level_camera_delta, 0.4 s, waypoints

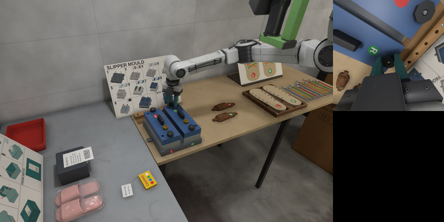R 37 634 950, 0 100 0, -92 0 40, 29. Base. Camera 717, 1 58 81, 100 -1 0

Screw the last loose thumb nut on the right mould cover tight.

R500501499500611500491 B500500500
